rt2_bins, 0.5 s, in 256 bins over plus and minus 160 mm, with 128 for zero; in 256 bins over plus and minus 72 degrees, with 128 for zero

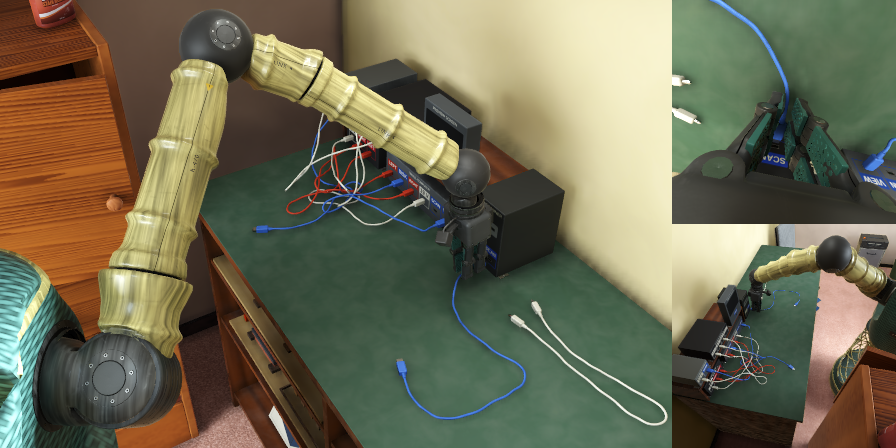R 556 -721 865, 8 -11 -99, 81 58 0, 14. Base. Camera -583 -614 1862, 78 11 -62, 11 -99 -3

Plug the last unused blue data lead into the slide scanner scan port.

0 133 122 129 128 128 128 255 128 128 128
